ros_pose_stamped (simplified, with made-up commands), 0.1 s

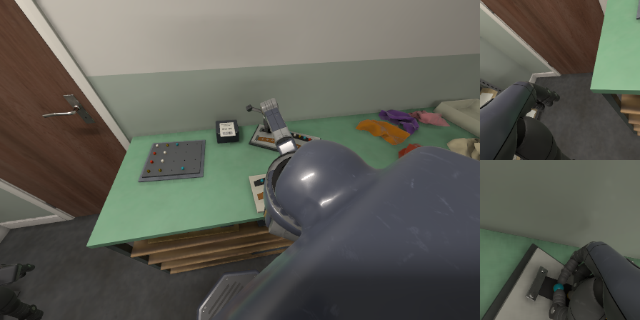R 444 -726 27, 0 -1 -100, 33 -95 1, 2, tips 17 34 106, 19 57 108, 7 45 63, -10 43 56, -22 42 51. L 440 222 150, 0 0 -100, -100 0 0, 96, tips 15 12 123, 21 -106 124, 4 -106 125, -13 -107 122, -28 -104 102. Base. Head -50 48. Camera 81 -57 598, 43 -51 -74, -76 -65 0
right_pose: {position: {x: 0.4437, y: -0.7262, z: 0.0270}, orientation: {x: 0.986, y: 0.165, z: 0.001, w: 0.007}}
right_gripper: {position: 0.0016}
right_thumb: {thumb_x: 0.0166, thumb_y: 0.0343, thumb_z: 0.1061}
right_index: {index_x: 0.0185, index_y: 0.0571, index_z: 0.1082}
right_middle: {middle_x: 0.0066, middle_y: 0.0448, middle_z: 0.0631}
right_ring: {ring_x: -0.0102, ring_y: 0.0433, ring_z: 0.0560}
right_little: {little_x: -0.0220, little_y: 0.0421, little_z: 0.0508}
left_pose: {position: {x: 0.4403, y: 0.2221, z: 0.1497}, orientation: {x: 0.707, y: -0.707, z: 0.001, w: 0.001}}
left_gripper: {position: 0.0960}
left_thumb: {thumb_x: 0.0150, thumb_y: 0.0120, thumb_z: 0.1231}
left_index: {index_x: 0.0211, index_y: -0.1057, index_z: 0.1242}
left_middle: {middle_x: 0.0040, middle_y: -0.1062, middle_z: 0.1253}
left_ring: {ring_x: -0.0125, ring_y: -0.1069, ring_z: 0.1215}
left_little: {little_x: -0.0281, little_y: -0.1044, little_z: 0.1022}
base: {forward: 0.0000, left: 0.0000, turn_left: 0.000}
head: {pan: -0.867, tilt: 0.841}

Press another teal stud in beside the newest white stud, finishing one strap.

right_pose: {position: {x: 0.4422, y: -0.7243, z: 0.0093}, orientation: {x: 0.987, y: 0.164, z: -0.003, w: -0.001}}
right_gripper: {position: 0.0005}
right_thumb: {thumb_x: 0.0199, thumb_y: 0.0555, thumb_z: 0.0924}
right_index: {index_x: 0.0233, index_y: 0.0359, index_z: 0.0933}
right_middle: {middle_x: 0.0066, middle_y: 0.0448, middle_z: 0.0634}
right_ring: {ring_x: -0.0103, ring_y: 0.0435, ring_z: 0.0559}
right_little: {little_x: -0.0215, little_y: 0.0416, little_z: 0.0512}
left_pose: {position: {x: 0.4412, y: 0.2207, z: 0.1497}, orientation: {x: 0.707, y: -0.707, z: 0.000, w: 0.001}}
base: {forward: 0.0002, left: -0.0002, turn_left: 0.000}
head: {pan: -0.865, tilt: 0.841}
